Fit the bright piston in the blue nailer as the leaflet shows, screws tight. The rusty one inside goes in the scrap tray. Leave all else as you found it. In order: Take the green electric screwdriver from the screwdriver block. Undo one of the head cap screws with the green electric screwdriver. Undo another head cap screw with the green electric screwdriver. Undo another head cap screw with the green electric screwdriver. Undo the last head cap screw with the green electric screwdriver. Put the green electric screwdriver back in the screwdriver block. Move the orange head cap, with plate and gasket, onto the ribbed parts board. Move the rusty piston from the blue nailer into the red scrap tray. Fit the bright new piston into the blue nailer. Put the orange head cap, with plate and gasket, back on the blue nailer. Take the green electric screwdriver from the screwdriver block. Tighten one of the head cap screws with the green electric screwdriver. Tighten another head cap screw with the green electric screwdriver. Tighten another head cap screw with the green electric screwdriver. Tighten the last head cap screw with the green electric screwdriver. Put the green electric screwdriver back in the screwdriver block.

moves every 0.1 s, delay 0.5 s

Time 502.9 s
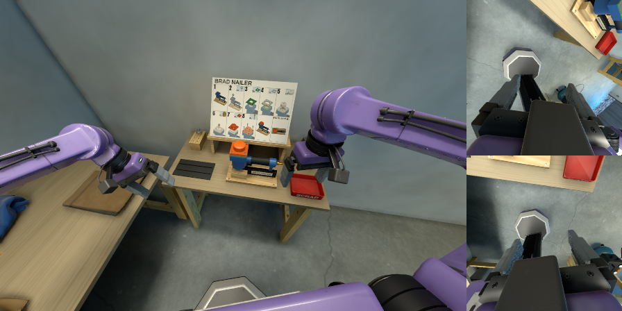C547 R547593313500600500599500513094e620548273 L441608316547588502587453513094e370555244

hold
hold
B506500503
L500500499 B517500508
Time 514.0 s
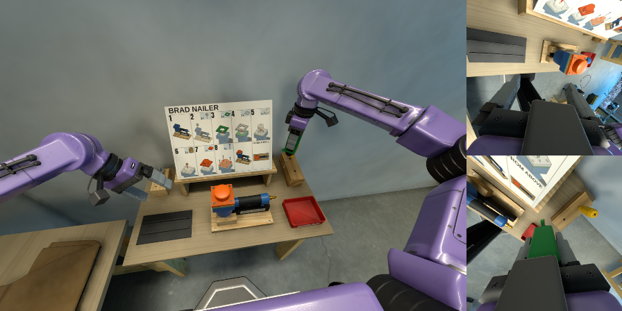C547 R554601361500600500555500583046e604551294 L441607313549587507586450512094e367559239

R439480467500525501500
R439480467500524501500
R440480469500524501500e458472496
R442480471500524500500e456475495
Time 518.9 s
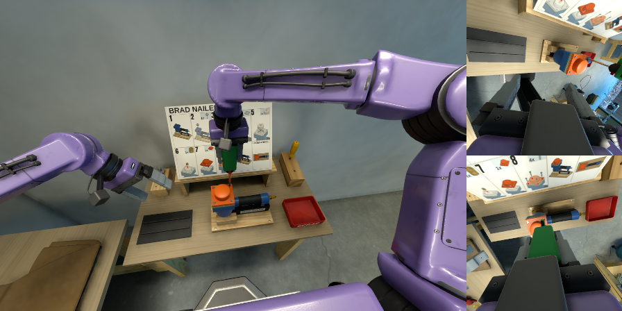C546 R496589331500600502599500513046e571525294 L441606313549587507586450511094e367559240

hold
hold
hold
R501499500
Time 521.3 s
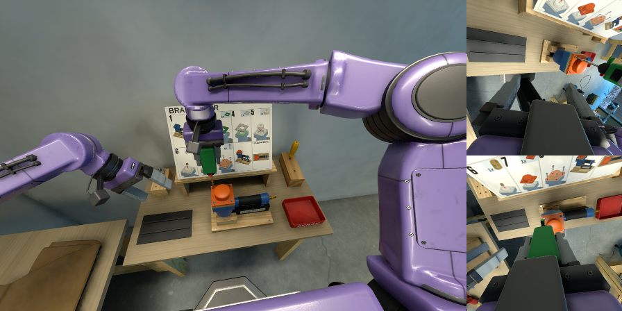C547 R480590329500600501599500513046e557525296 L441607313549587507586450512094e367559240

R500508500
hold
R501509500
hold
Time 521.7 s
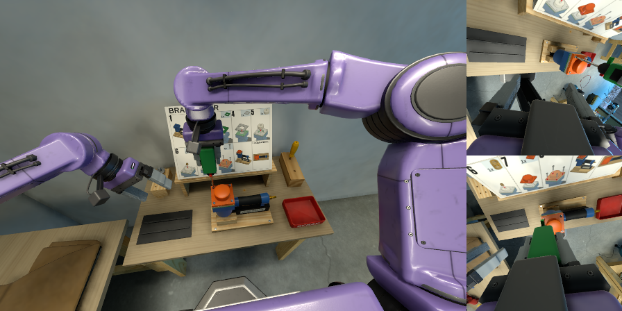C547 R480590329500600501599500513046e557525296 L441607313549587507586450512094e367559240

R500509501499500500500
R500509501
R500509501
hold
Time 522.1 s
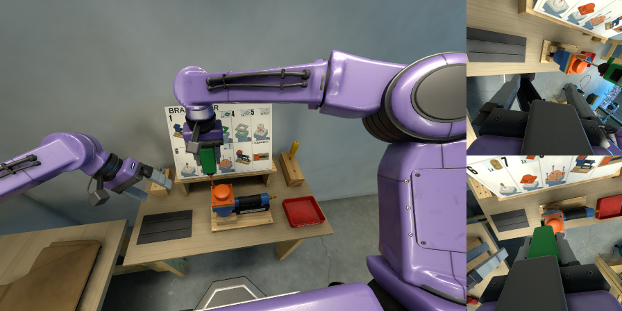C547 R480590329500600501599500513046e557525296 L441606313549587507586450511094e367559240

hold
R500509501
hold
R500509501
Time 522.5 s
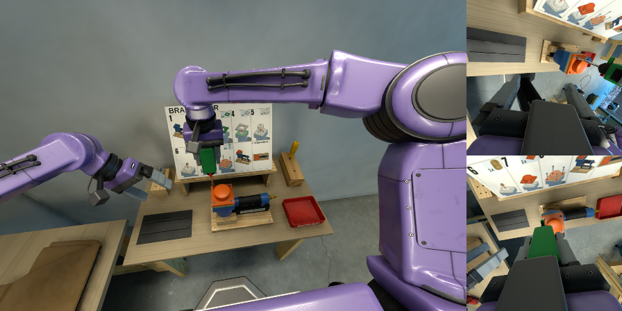C546 R480589329500600501599500513046e557525296 L441606313549587507586450511094e367559240

hold
hold
R500509501
hold
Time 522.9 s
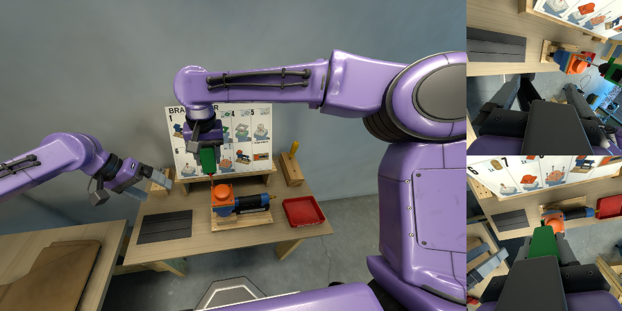C546 R480589329500600501599500513046e557525296 L441606313549587507586450511094e367559240

R500509501
hold
hold
R500509501
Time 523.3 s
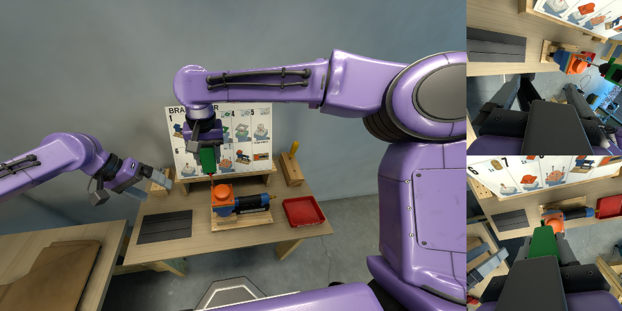C546 R480589329500600501599500513046e557525296 L441606313549587507586450511094e367559240

R501509501
hold
hold
R500500501
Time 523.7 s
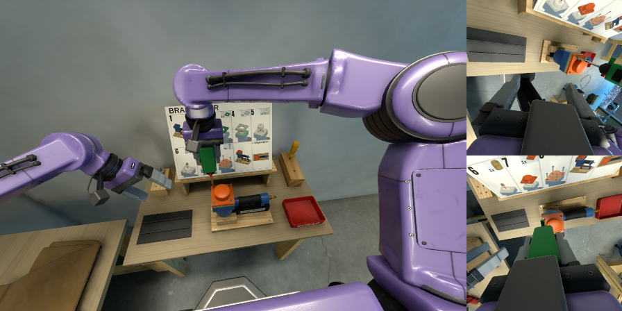C546 R480589329500600501599500513046e557525295 L441606313549587507586450511094e367559240

R500491499
R501482493
R502475483
R505478468e511486485
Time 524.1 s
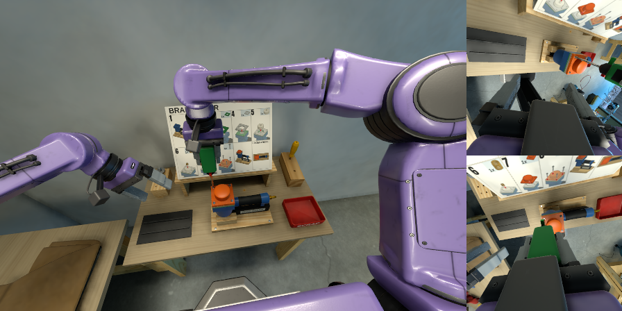C547 R480589329500600501599500513046e557525295 L441606313549587507586450511094e367559240

R506488458e514486485
R506503460
R504515471
R502521484
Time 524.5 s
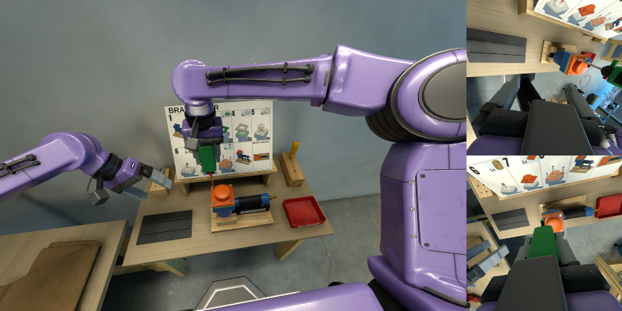C547 R481586327500600500599500513046e557524293 L441607313549587506586450512094e368559239

R501520493
R501517497
R501514498
R501509499
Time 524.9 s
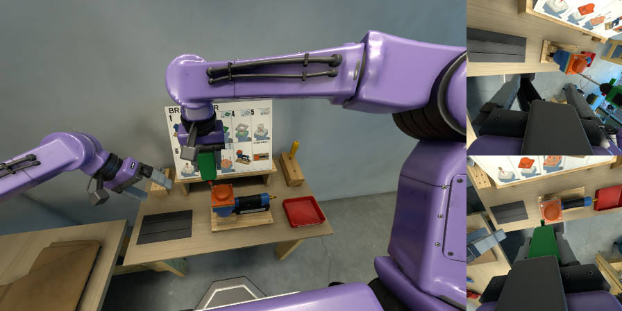C547 R482583317500600501599500513046e561519290 L441606313549587507586450511094e367559240

hold
hold
hold
hold
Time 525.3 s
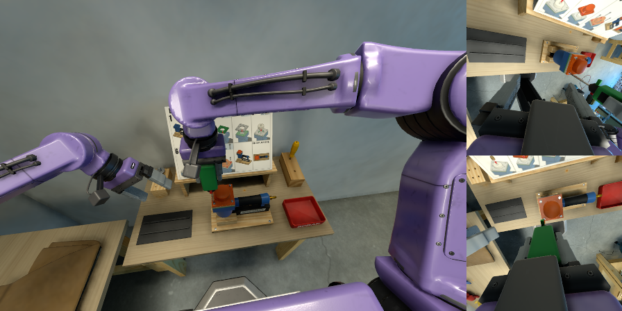C547 R482590313500600500599500513046e562519289 L441607313549587507586450512094e367559239

hold
hold
R500508501
hold
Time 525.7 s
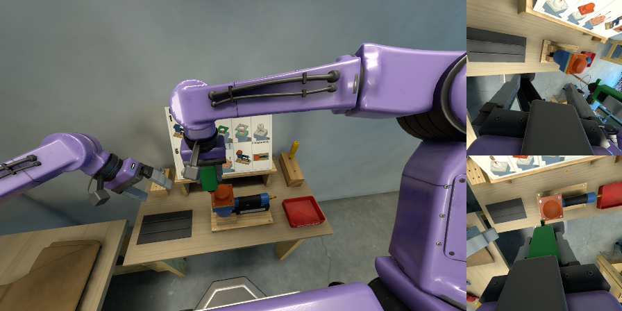C547 R482590314500600501599500513046e561519290 L441607313549587507586450511094e367559240

hold
hold
hold
hold
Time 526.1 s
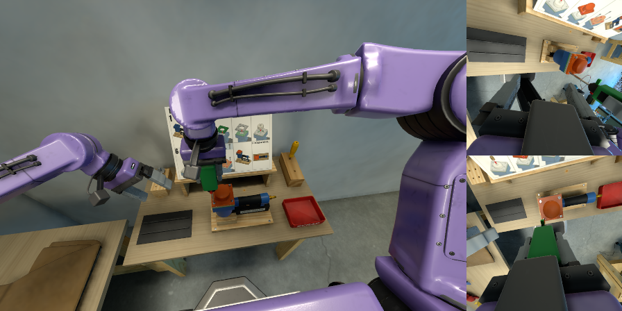C547 R482589314500600501599500513046e561519290 L441607313549587507586450512094e367559240

hold
hold
R500508501
hold
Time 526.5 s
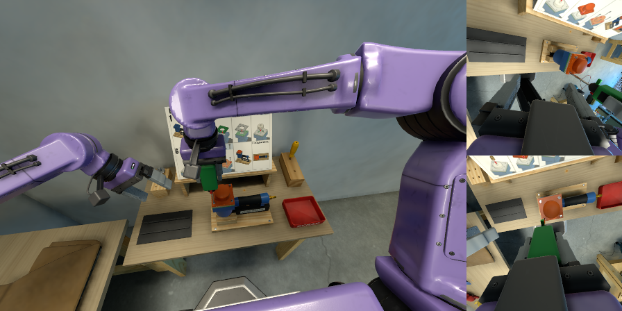C547 R482589314500600501599500513046e561519290 L441607313549587507586450511094e367559240

hold
hold
hold
hold
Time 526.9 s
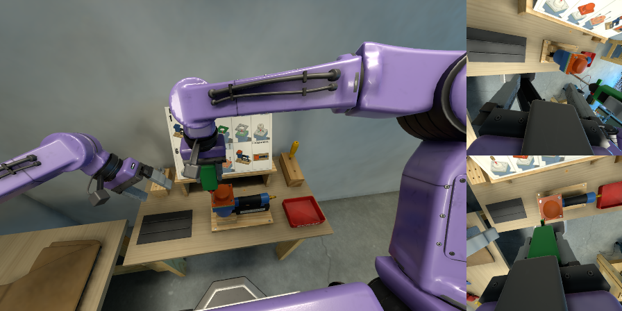C547 R482589314500600501599500513046e561519290 L441607313549587507586450511094e367559240

hold
R500508501
hold
hold
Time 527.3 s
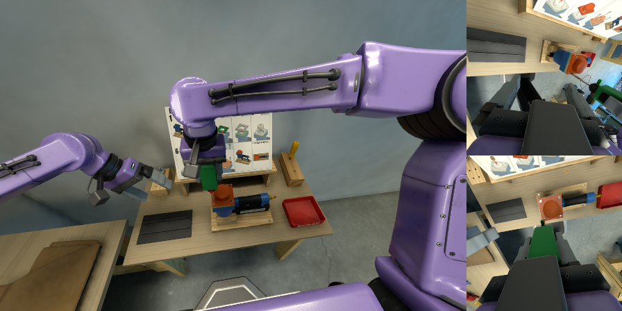C547 R482589314500600501599500513046e561519290 L441607313549587507586450511094e367559240

hold
hold
hold
hold
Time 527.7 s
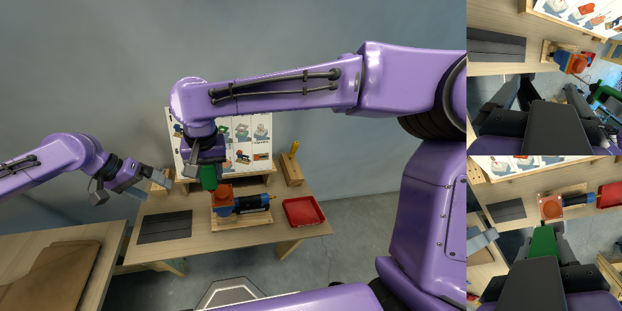C547 R482589314500600501599500513046e561519289 L441607313549587507586450511094e367559240

hold
R500500500
R501491501
R508482502
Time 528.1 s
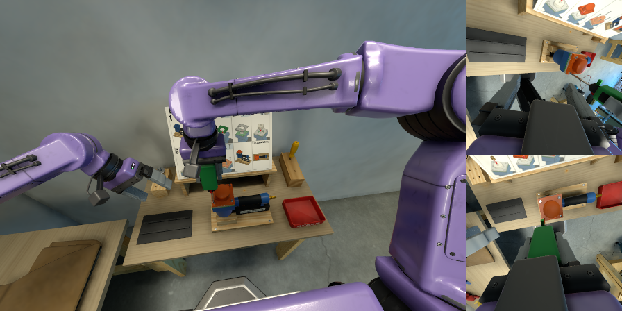C547 R482589314500600501599500513046e561519289 L441607313549587507586450511094e367559240

R517476503
R532479503e529497493
R541490504e537501494
R539504504e535505498
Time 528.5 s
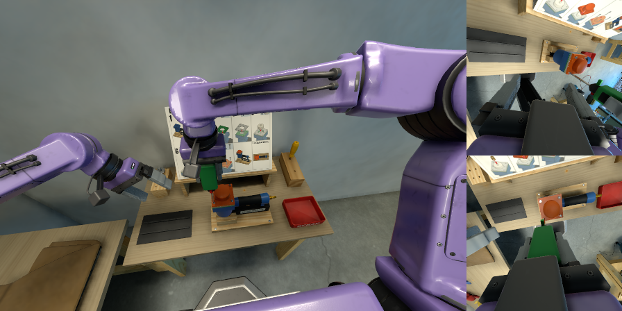C547 R482589314500600501599500513046e561519289 L441607313549587507586450512094e367559240

R530515504e526507501
R517520503
R507520501
R501517500
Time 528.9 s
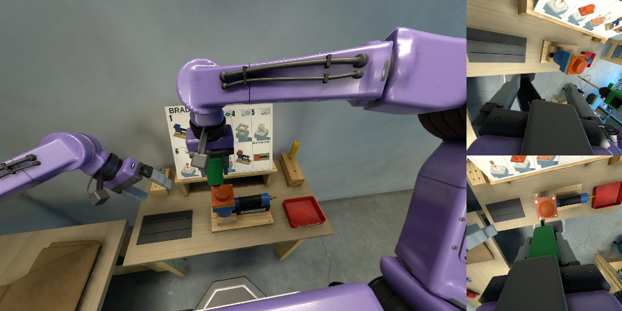C547 R488583314500600500599500513046e566518287 L441607313549587507586450512094e368559239

R500513499
R501509499
hold
hold
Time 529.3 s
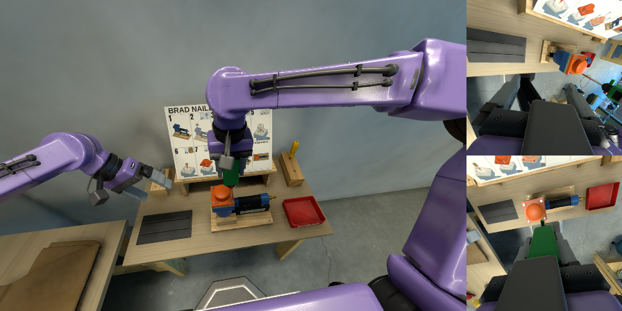C547 R498588315500600500599500513046e576520287 L441606313549587507586450512094e367559239

hold
hold
hold
R500507500
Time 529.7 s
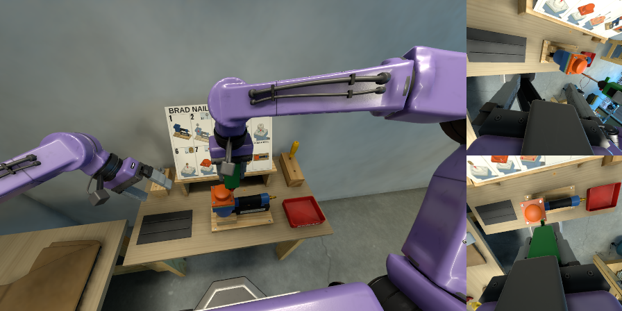C547 R498590316500600501599500513046e575520288 L441606313549587507586450511094e367559240

R500508500
hold
hold
R500508501
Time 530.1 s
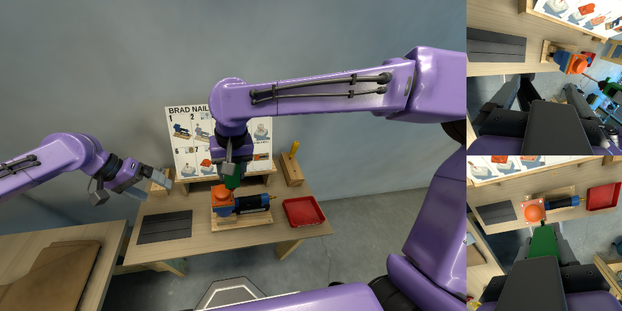C547 R498590316500600501599500513046e576520288 L441607313549587507586450512094e367559240

hold
R500508501
hold
hold
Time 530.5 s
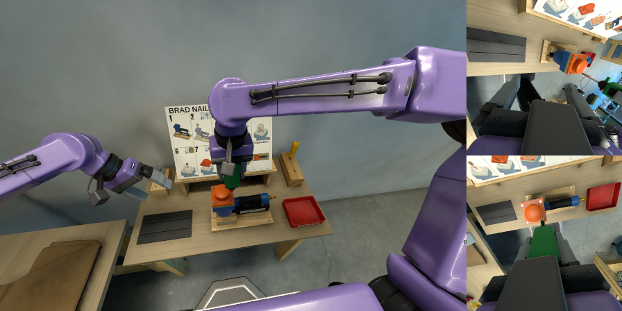C547 R498590316500600501599500513046e575520288 L441607313549587507586450511094e367559240

hold
R500508501
hold
R500508501
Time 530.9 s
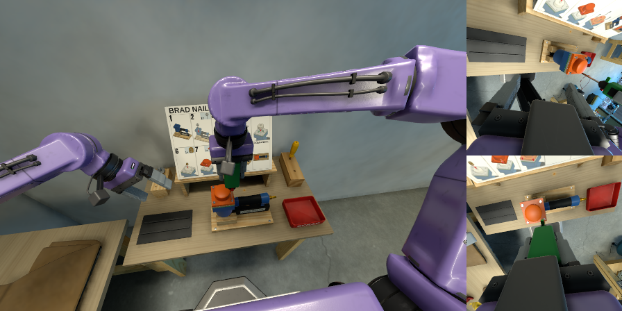C547 R498589316500600501599500513046e575520288 L441607313549587507586450511094e367559240

hold
hold
hold
R500508500
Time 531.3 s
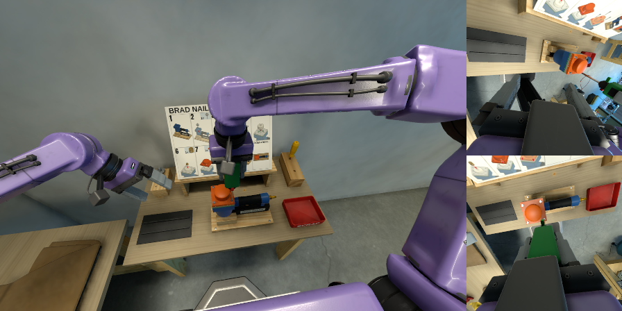C547 R498589316500600501599500513046e575520288 L441606313549587507586450511094e367559240

hold
hold
hold
R500508501
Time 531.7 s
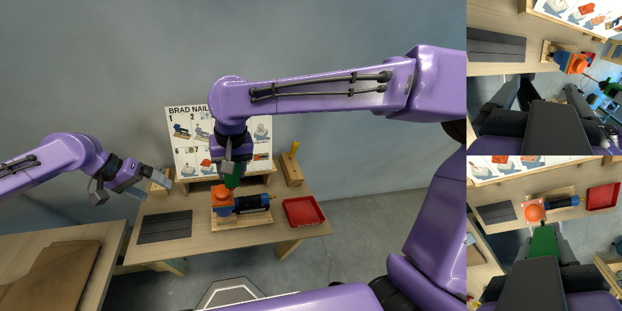C547 R498589316500600501599500513046e575520288 L441606313549587507586450511094e367559240

hold
hold
hold
hold
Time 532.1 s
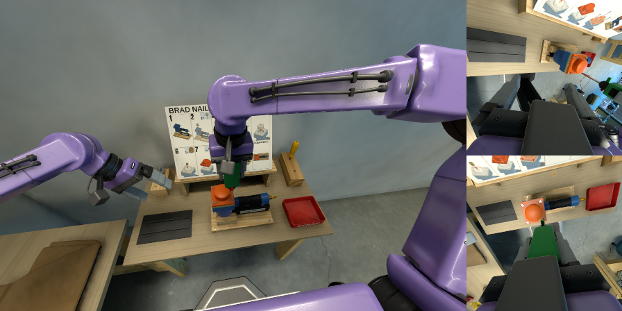C547 R498589316500600501599500513046e575520287 L441606313549587507586450511094e367559240

R500498500
R502487501499499500500 L502501502
R509477506499495500500 L510502503500500503500
R517468512500489500500 L521504504499500506500
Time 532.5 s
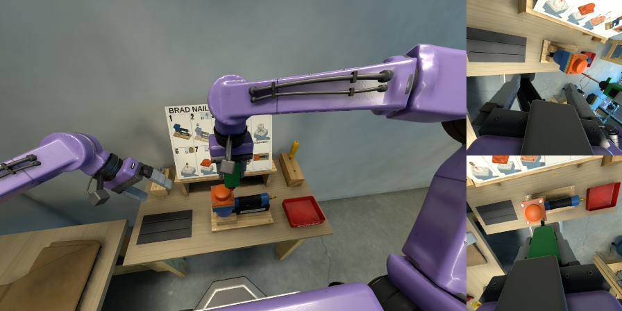C547 R498589316500600501599500513046e575520287 L441606313549587507586450511094e367559240

R527473518500483500500e522508501 L537506506499500510500
R535482523500479500500e527515506 L550508509498500514500
R540493528500477500500 L560510511498500516500
R543501530500476500500 L564511512498500518500e559452563
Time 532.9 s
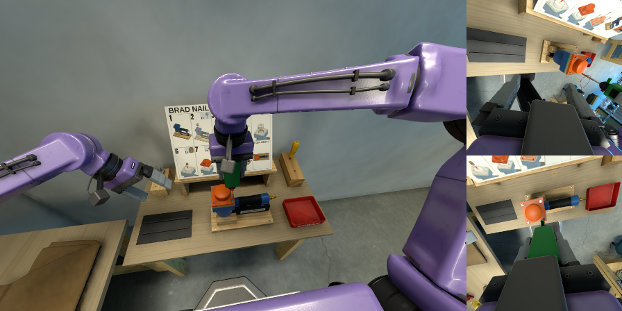C547 R498586316500600500599500514046e576519286 L442607313549587507586451512094e368559240

R544508531500476500500 L565511511498500518500e570456561
R545511530500476500500 L564511510498500519500e579463557
R546516531500476499500 L563511510498500519500e585470551
R548519533500476499500 L560512509498500519500e586479543
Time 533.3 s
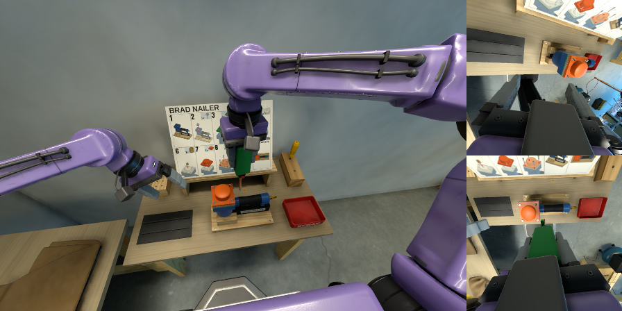C547 R506579321500600500595500531046e582521287 L452608316539592505591461512094e373551249

R549524535500476500500 L550512508498500516500
R549526535501476500500 L538510506498500512500
R549529535501475500500 L522506503499500507500
R549530535501475500500e522534503 L510503501
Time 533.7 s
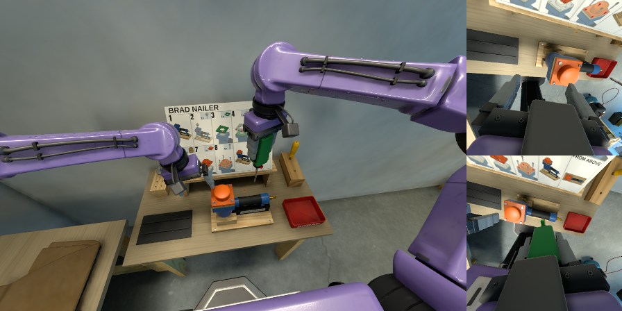C547 R520582331500600500583500555046e592529289 L472612319519598502597481513094e393536268

R549531535500476500500e519534503
R549532536500476500500e516533503
R549533537500476499500
R549533537501476499500
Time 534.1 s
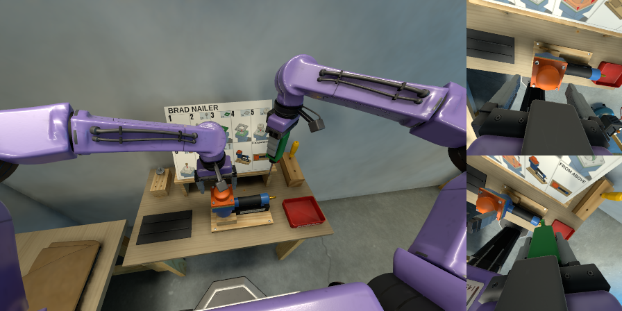C547 R535590342499600500566500575046e600539290 L487616321502600500599499513094e417530280

R548532536501476499500
R546530536501476500500
R543527535501476500500
R540525533501478500500
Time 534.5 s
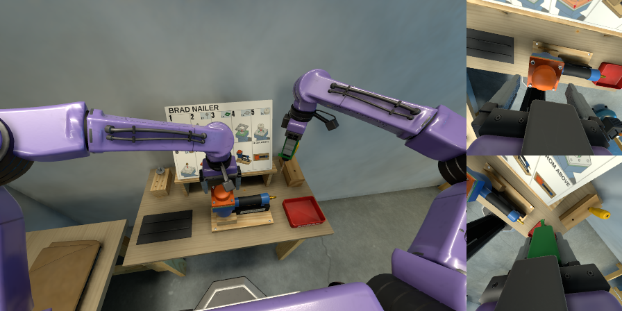C547 R551600354499600500543501590046e607550291 L489616322500600500599500513094e422530282

R532519528501481500500
R523513521501486500500e496513507
R513507513501491500500
hold
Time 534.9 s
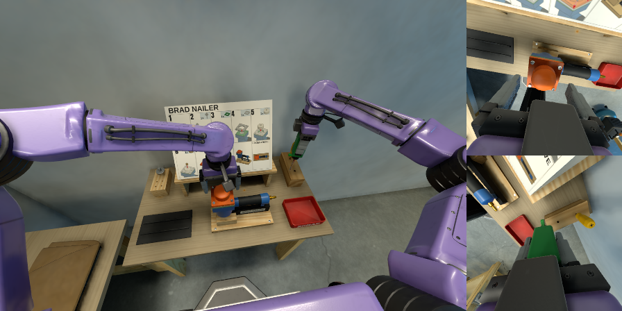C547 R568612366500600499514501599046e609559293 L489616322500600500599500513094e422530281

hold
hold
hold
hold
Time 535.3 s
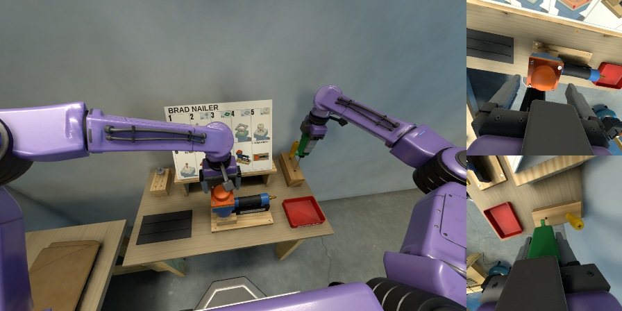C547 R577617374500600500497500600046e608562295 L489616322500600500599500513094e422530281

hold
hold
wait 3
R499498499
R499497499
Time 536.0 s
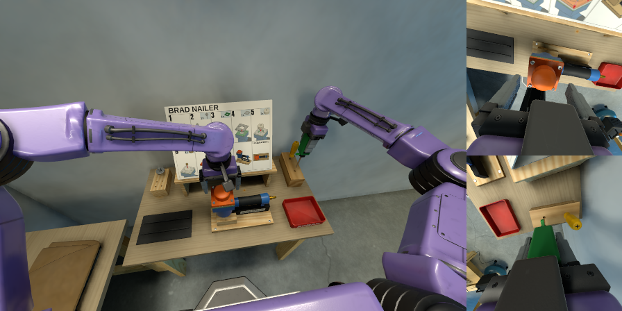C547 R578618375500600500495500600046e608564296 L489616322500600500599500513094e422530281

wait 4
R500506500 L500508499
R500512500 L500518499501500500500
R500517500 L499529499
R500517500 L499535500e504513511
R500516500 L499534500e504514511
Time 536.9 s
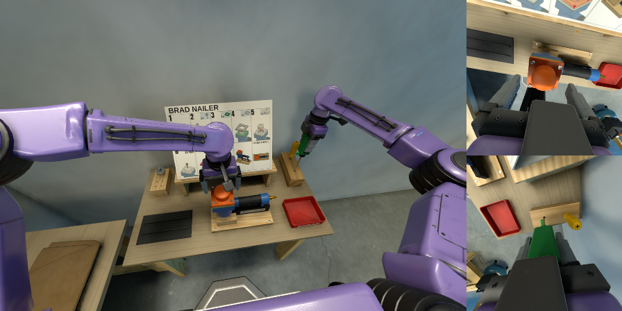C547 R578617375500600500495500600046e608564296 L489616322500600500599500513094e422530281

R500513500 L500529499e504513510
R500509499 L500518499e503508506
R500504499 L500509499
hold
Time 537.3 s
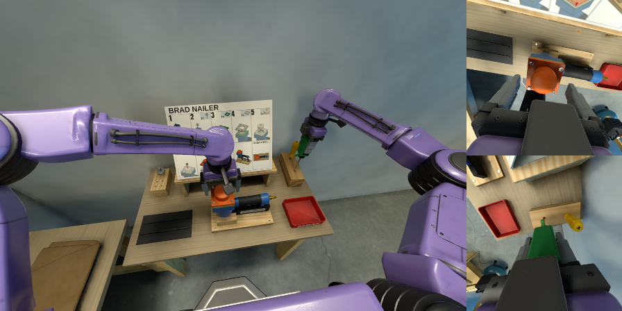C547 R578620375500600500495500600046e608565296 L489620322500600500599500513094e423532283

hold
hold
L499500499500500500460
L499500499500500500460
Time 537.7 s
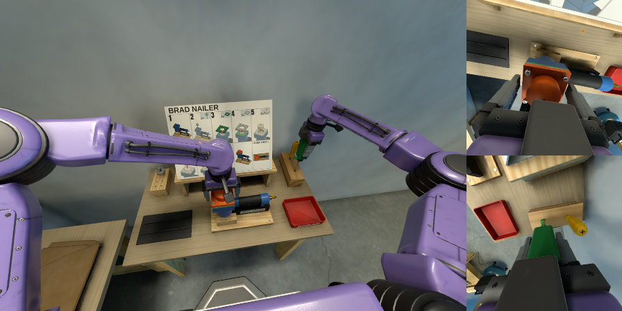C547 R578625375500600500495500600046e608566296 L489630321500600500599500513094e424535286

L499500499500500500460
L500500500500500500490
L500500500500500500490
L500500500500500500490
L500497500
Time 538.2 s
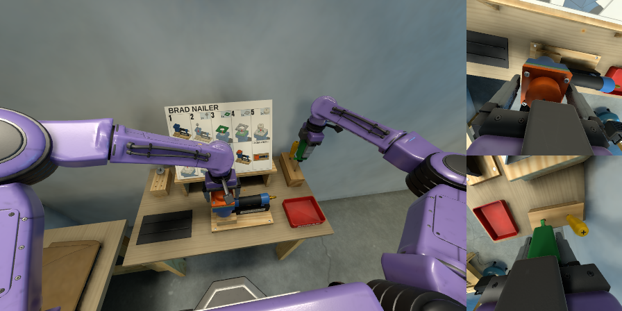C547 R578626375500600500495500600046e608567296 L489631322500600500599500513081e424536286

L500494500
L500492499
hold
L499495499
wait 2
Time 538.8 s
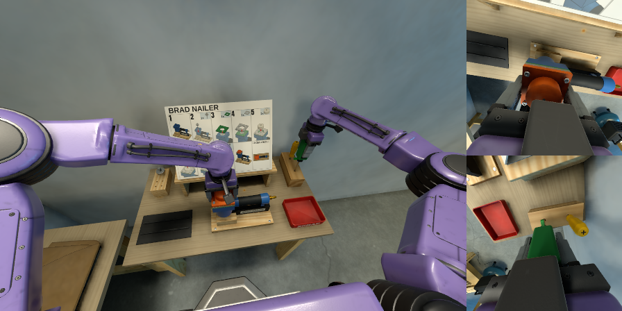C547 R578626375500600500495500600046e608566296 L489631322500600500599500513080e424536286

hold
hold
hold
R499506499 L500488499
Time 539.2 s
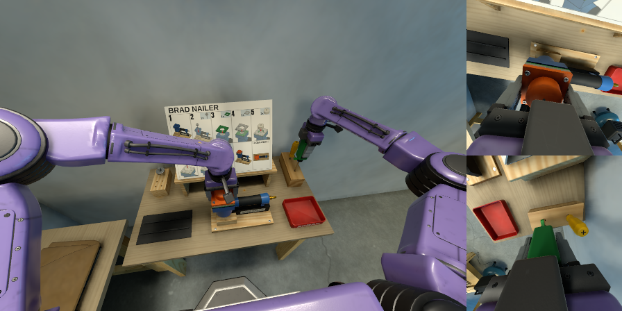C547 R578626375500600500495500600046e608566296 L489629322500600500599500513080e424535285

R499515499 L497478499
R499526499 L487472498e484489488
R500531499 L473473496e473490484
R500530499 L454480494e459493479
R499525499 L441490491e450496475
R499515499 L433505490e448503475
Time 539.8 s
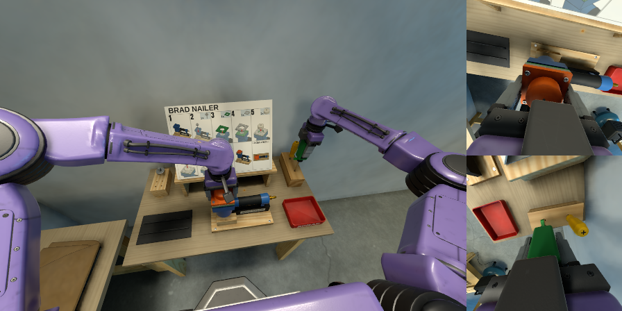C547 R578627375500600500495500600046e608567296 L489628322500600500599500513080e424535285

R499507499500500500526 L434520489e450510478
R499502499500500500500 L439536489e457518485
L446547490e464523491
L453555492e471526497
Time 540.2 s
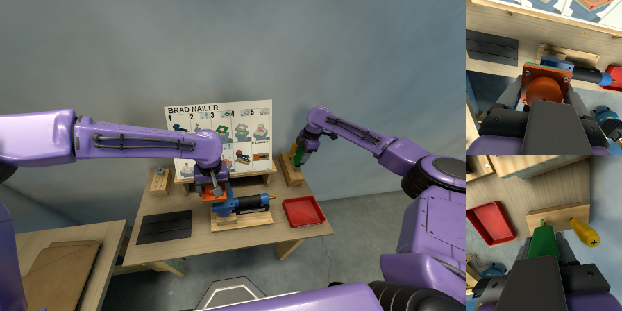C547 R578637375499600500495500600046e607570297 L480620321500600501599500513080e416531280

L459559493e477528501
L463562493e481530504
L466564493e485532506
L467563493500499500500e487533507
